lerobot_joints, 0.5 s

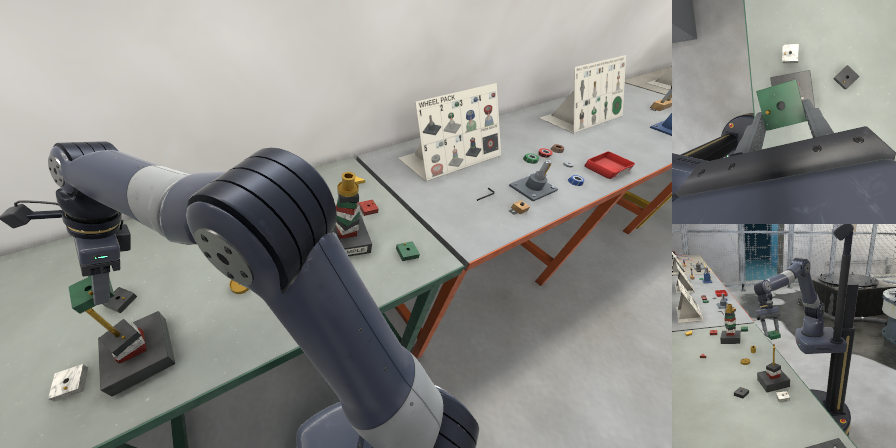R joints -45 39 57 23 77 -73, 405 463 268, -17 37 -91, 91 41 0, 54. Torso joints 537. Base. Camera 20 134 705, 69 -18 -70, -25 -97 0
{"j1.pos": -44.8, "j2.pos": 38.9, "j3.pos": 56.5, "j4.pos": 23.2, "j5.pos": 76.6, "j6.pos": -73.1, "grip.pos": 49, "t1.pos": 536.8, "forward.pos": 0.0, "left.pos": 0.0, "turn_left.pos": 0.0}

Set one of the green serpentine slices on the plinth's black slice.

{"j1.pos": -45.2, "j2.pos": 52.6, "j3.pos": 33.1, "j4.pos": 27.0, "j5.pos": 96.6, "j6.pos": -94.2, "grip.pos": 40, "t1.pos": 536.9, "forward.pos": 0.1, "left.pos": -0.2, "turn_left.pos": 0.0}
